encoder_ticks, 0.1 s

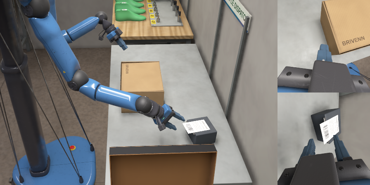R joints 26 19 67 36 -46 -140, 669 -400 116, 77 10 -63, 63 8 77, 50. L joints 16 -10 122 29 -81 -43, 478 217 205, 58 -34 -74, -51 -86 0, 0. Torso joints 786. Base. Camera 324 -1532 1137, 11 80 -59, 99 -13 1
2347,2264,2806,2462,1521,458,50,2229,1930,3441,2381,1123,1560,0,786,0,0,2048

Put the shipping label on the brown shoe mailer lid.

2343,2278,2778,2467,1535,451,50,2229,1931,3440,2381,1123,1560,0,786,0,0,2048
